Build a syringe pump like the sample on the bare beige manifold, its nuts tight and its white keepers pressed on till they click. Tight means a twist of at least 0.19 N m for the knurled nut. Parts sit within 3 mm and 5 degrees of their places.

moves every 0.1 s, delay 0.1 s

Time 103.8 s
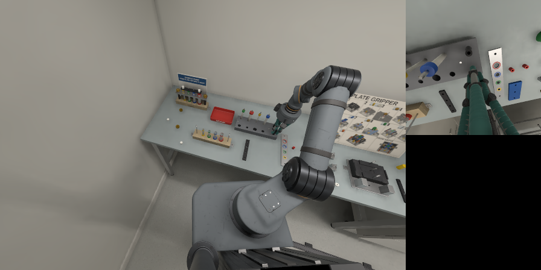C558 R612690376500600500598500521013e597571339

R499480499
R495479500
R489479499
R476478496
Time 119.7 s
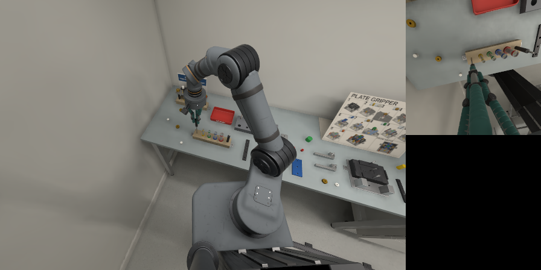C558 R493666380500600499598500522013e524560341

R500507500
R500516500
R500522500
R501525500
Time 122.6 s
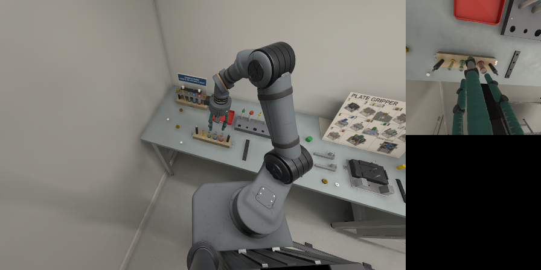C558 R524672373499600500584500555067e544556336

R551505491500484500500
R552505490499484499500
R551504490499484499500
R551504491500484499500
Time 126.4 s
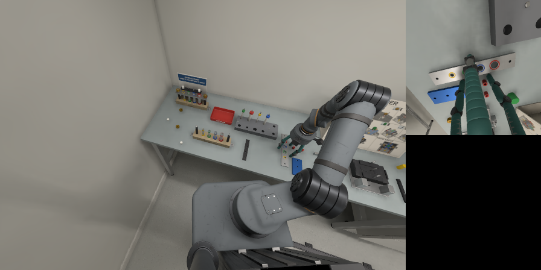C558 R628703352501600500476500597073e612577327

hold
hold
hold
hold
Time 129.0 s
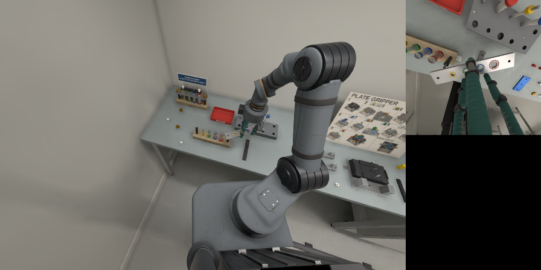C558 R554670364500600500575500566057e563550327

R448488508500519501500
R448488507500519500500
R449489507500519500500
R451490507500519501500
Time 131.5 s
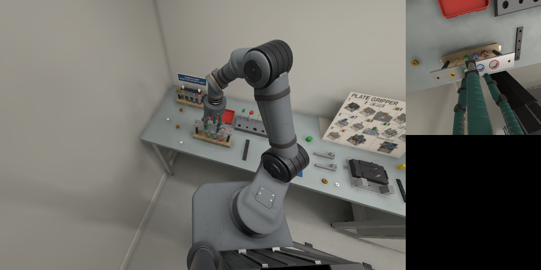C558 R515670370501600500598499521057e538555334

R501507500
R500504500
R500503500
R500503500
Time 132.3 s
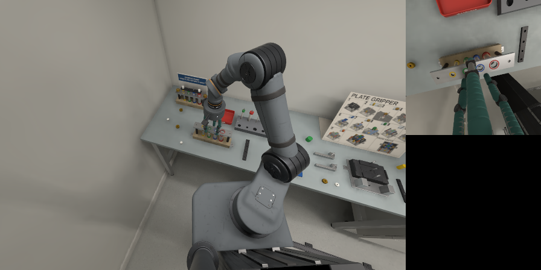C558 R515675370500600500598500521057e537557336

hold
hold
R500507500
R500513500
R500511500
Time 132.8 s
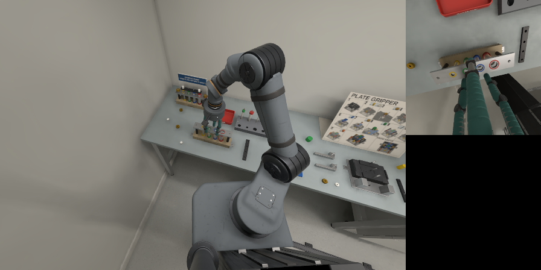C558 R515677370500600500598500521057e536559338

R500505500
R500502499501500500500
hold
R500502500
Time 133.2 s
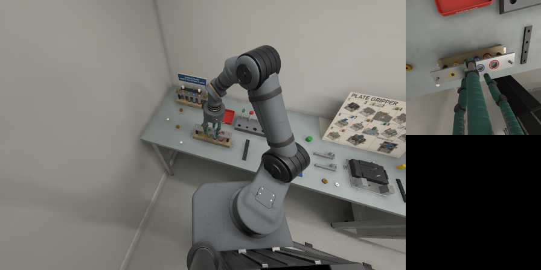C558 R515679370501600501598499521057e535559338

R500502500499500500500
hold
hold
R500503500500500500515
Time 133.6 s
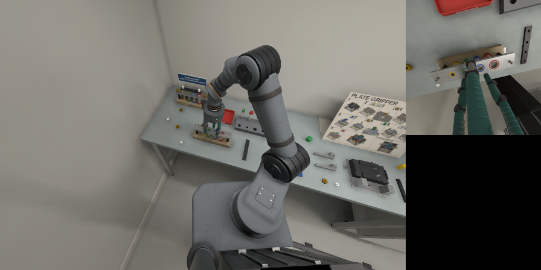C558 R515679370501600500598499521057e535559338

R500503500500500500507
hold
hold
hold
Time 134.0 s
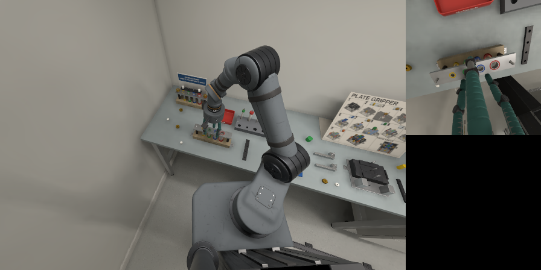C558 R515679370501600500598499521064e535560338

hold
hold
R500494500
R499487500
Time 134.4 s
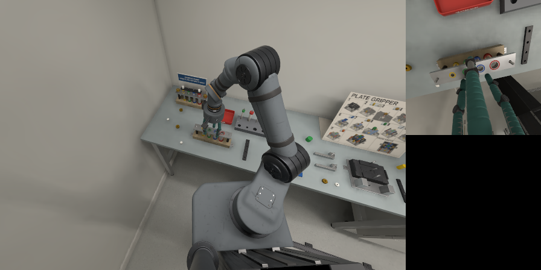C558 R515679370501600500598499521064e535560338

R495482502
R489479505500500500476
R476482511
R465487517
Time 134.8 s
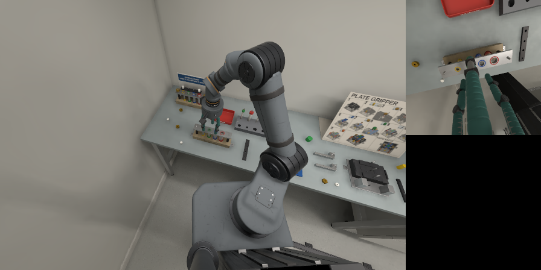C558 R512671372500600501598499521063e536556336

R458495520
R457500520
R463503517500500500500
R471504514
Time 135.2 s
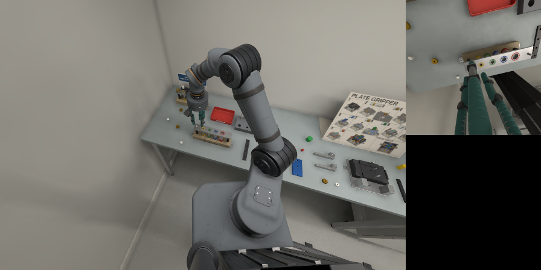C558 R493669381501600499598499521040e522562342

R478504511
R481504509
R475506512
R467510516
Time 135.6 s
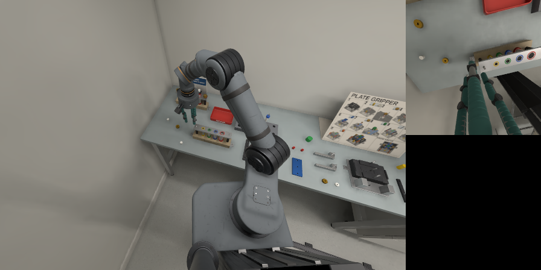C558 R482671386501600500598499521040e513567347

R461517518
R460524519
R465531517501500501500
R472536514
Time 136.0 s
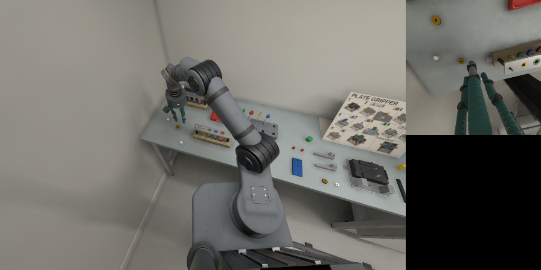C558 R468679393501600499598499521040e502577352

R482536509e485534508
R490532505
R497522503
R499513501
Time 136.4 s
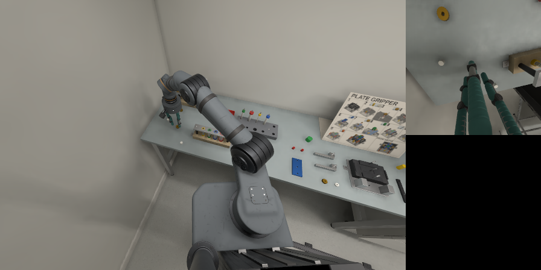C558 R461694396501600499598499521040e494593356

R500507500
hold
hold
R500500500
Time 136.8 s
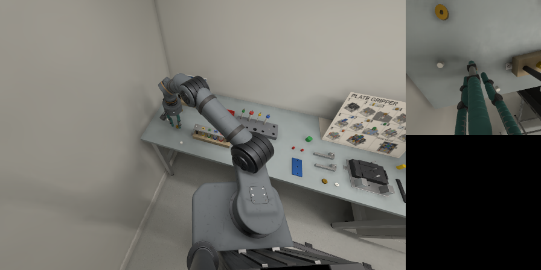C558 R461697396500600500598500521040e494595356

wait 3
R500506500
R500511500
R500513500
R500511501500499501500
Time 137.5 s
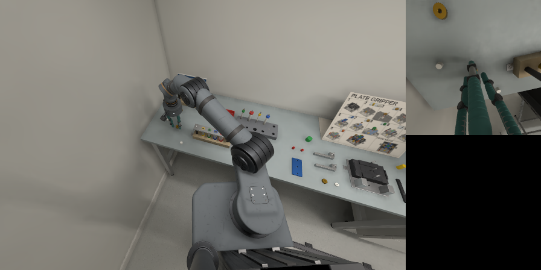C558 R461699396500600500598500521040e493597357

R500507500
R500503501
hold
R500500500
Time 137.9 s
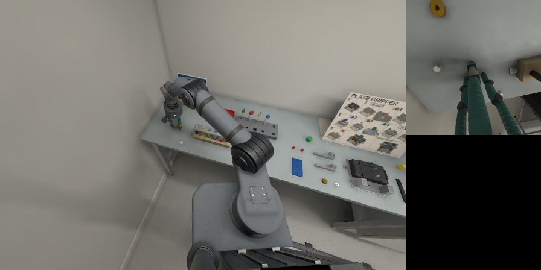C558 R461703396500600500598500522040e493599357

R500500500500500500475
hold
R500500500
hold
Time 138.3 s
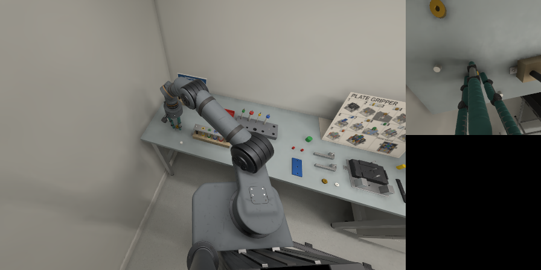C558 R461703396500600500598501522033e493599357

hold
hold
hold
hold
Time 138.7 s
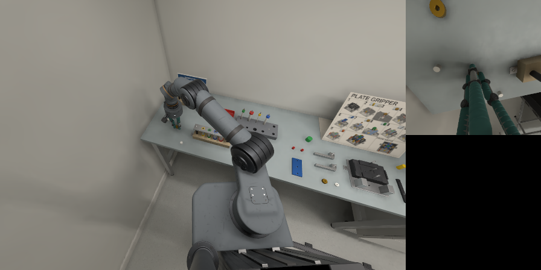C558 R461703396500600500598500522022e493599357

R500500500500500500490
hold
hold
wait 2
R500493500
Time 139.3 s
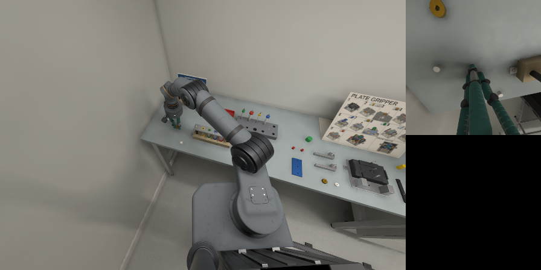C558 R461703396500600500598500522022e493599357

R501485499
R505476497
R512469494
R521464489
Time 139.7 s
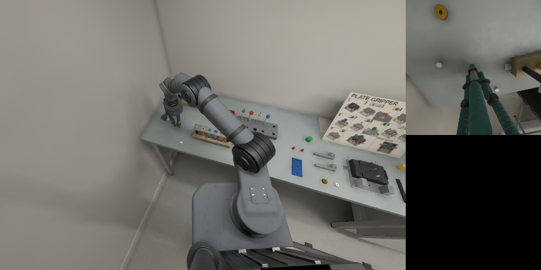C558 R463693395499600501598501522022e497590355

R529463485
R535466482
R539470480
R540473479
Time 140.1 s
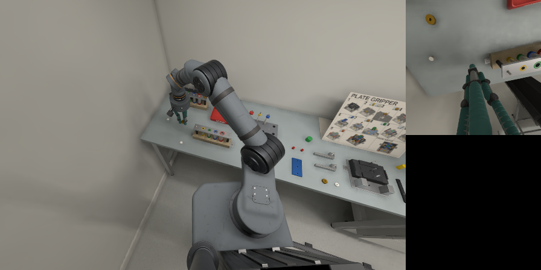C558 R475680389499600501598501522022e506577351

R538476479
R532483483
R525491487
R514499493
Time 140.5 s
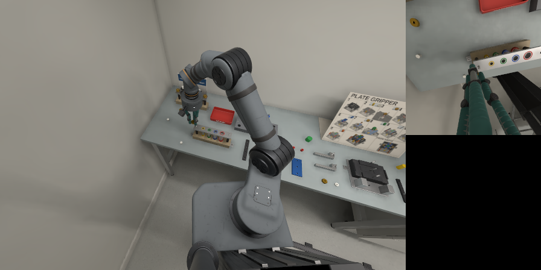C558 R490670381499600501598501522022e520564343

R506504497
R502505499500501499500
R500503500
R500501500
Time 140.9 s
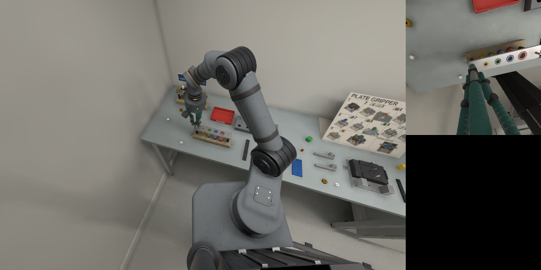C558 R493672379500600500598500521022e522562342

R500501500
hold
hold
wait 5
R500502501
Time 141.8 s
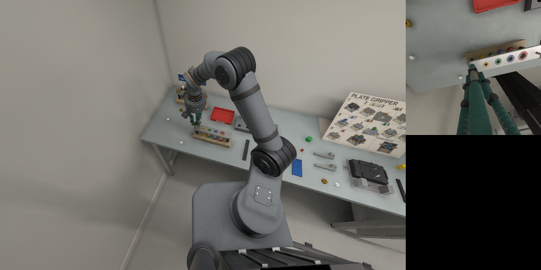C558 R493672379500600500598500521022e522563342

R500503501
R500503501500499500500
R500503500e501504500
R500504500e501507501
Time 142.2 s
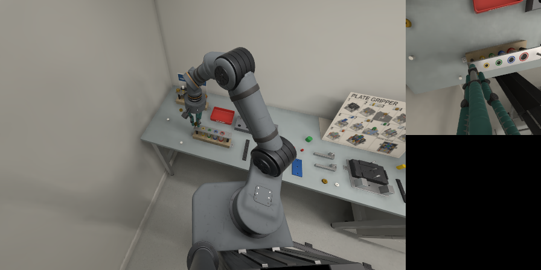C558 R493673380500600500598500522022e522564342

R500504500e500504501
R500503500
R500503500
hold
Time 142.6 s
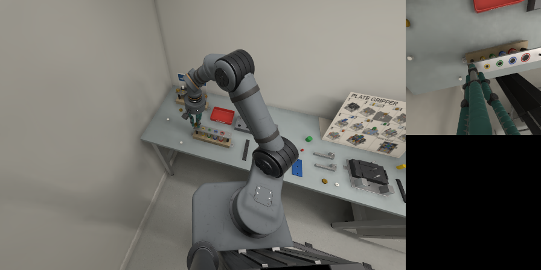C558 R493675380500600500598500522022e522565343

hold
hold
R500501500500481500500
R500501500500461500500
R500501500500454500500
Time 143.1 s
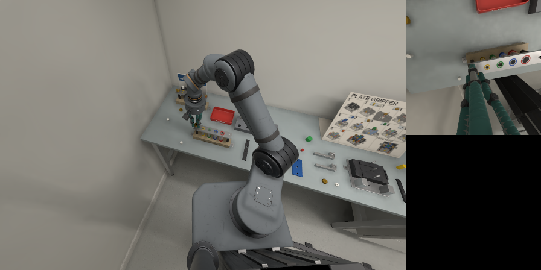C558 R493675380500600500591500541022e522565343

R500501500500454500500
R500501500500455499500
R500501500500455499500
R500501500500454500500
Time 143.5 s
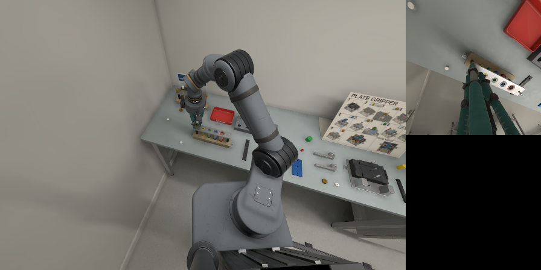C558 R493676380500600500543500590022e521565343

R500501500500457500500
R500502500500473500500
R500503500
R500502500
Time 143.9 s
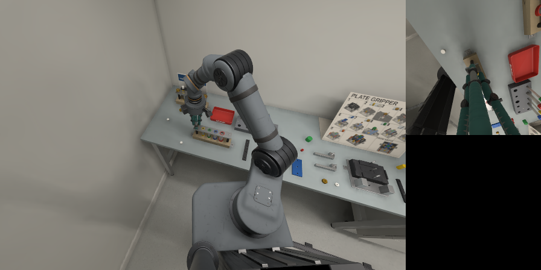C558 R493676380500600500495500600022e521565344

R499501500500500500500
hold
hold
R500501500500523500500
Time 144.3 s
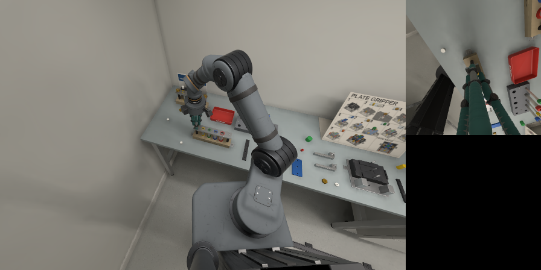C558 R493677380500600500494500600022e521566344

R500501500500546500500
R500501500500554500500
R499501500500554500500e501502499
R499501500500554500500
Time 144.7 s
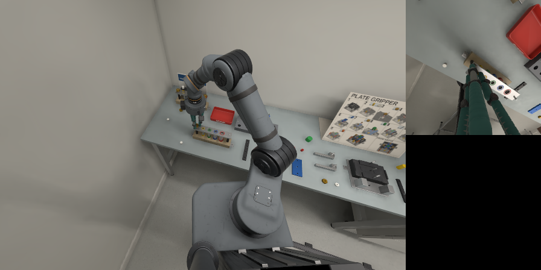C558 R493677380500600500564500577022e521565344

R500501500500553500500
R500501500500553500500
R500501500500554500500
R500501500500554500500
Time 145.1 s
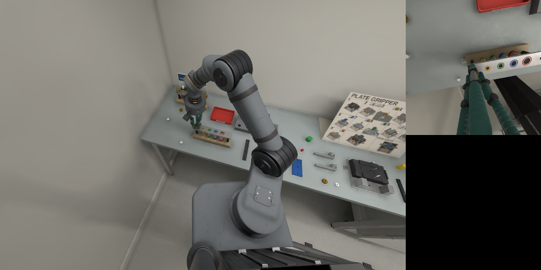C558 R493676380500600500599500516022e521565344

R500501500500554500500
R500501500500554500500e501503500
R500501500500554500500
R500501500500553500500
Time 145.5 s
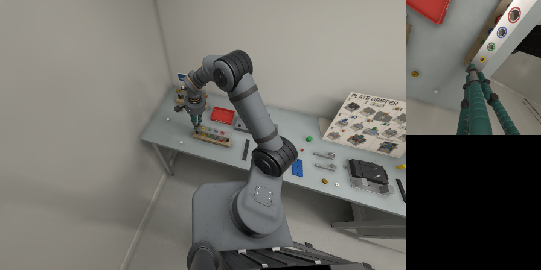C558 R493677380500600500572500431022e521566344

R500501500500553500500
R500501500500554500500
R500501500500554500500
R500501500500553500500
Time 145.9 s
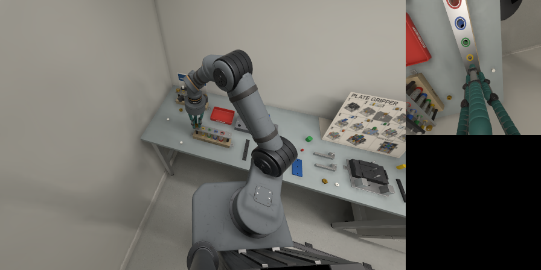C558 R493677380500600500499500400022e521565344

R500501500500553500500
R500501500500554500500e502503499
R500501500499550500500
R500501500500531500500
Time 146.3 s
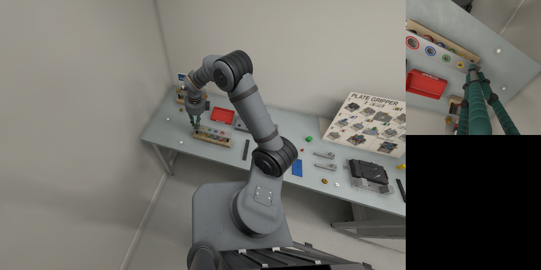C558 R493677380500600500428500430022e521566344

R500501500500511500500
hold
hold
R500501500500498500514
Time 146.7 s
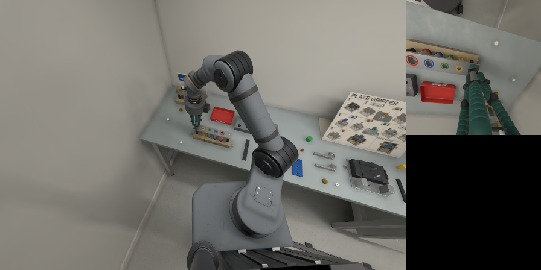C558 R493677380500600500421500438022e521566344

R500501499500493500506
R500501500500475500500
R500500500500456500500
R500499500500447500500
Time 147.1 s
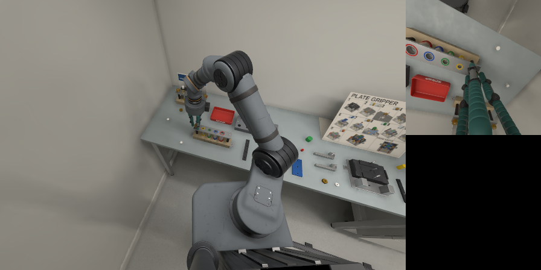C558 R493677380500600500449500414028e521566344

R500499500500446500500
R500500500500446500500
R500500500500445500500
R500500500500446500500
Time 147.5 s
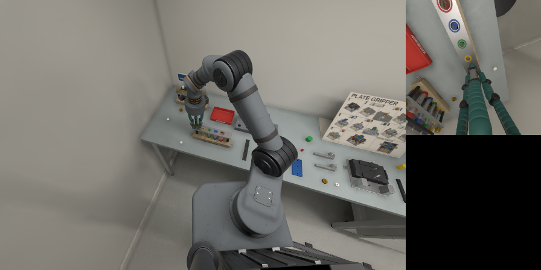C558 R493677380500600500529500404028e521565344

R500500500500446500500
R500500501500446500500
R500500501500446500500
R500500500500446500500
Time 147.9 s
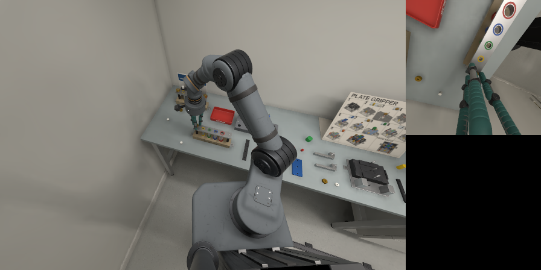C558 R493677380501600500585500447028e521565344

R500500500500446500500
R500500500500446500500e501502500
R500500500499446500500
R500500500499446500500
